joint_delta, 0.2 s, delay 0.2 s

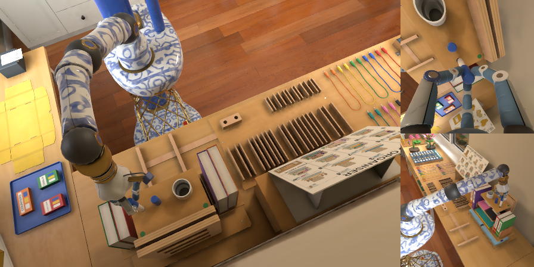R joints 32 55 57 37 136 -84 -128, 705 -157 418, 28 0 -96, 58 -80 17, 18, tips 0 -17 146, 15 9 146, -15 9 145. Torso joints 581. Base. Camera 928 16 1129, -42 9 -90, 39 92 -9

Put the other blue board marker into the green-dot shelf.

R517496503538501522511485t500509496i489494495m512494494 B500500500
